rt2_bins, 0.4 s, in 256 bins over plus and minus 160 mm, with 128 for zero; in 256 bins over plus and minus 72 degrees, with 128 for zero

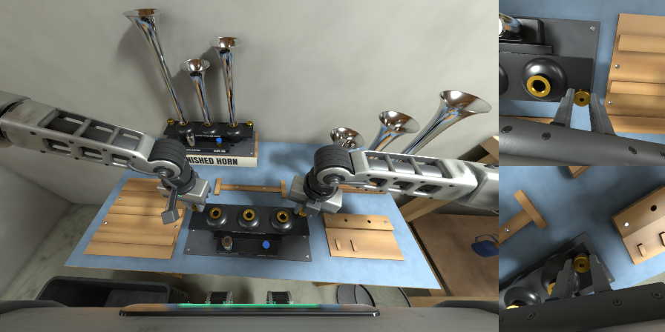R 308 -153 69, 0 0 -100, -38 -93 0, 25. L 324 157 69, 0 0 -100, 22 98 0, 24. Base. Head 0 52. Camera 115 0 519, 62 0 -78, 0 -100 0

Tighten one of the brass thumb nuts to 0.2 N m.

0 128 127 128 128 128 45 228 128 128 128 128 128 45 228 128 128 128 128 128
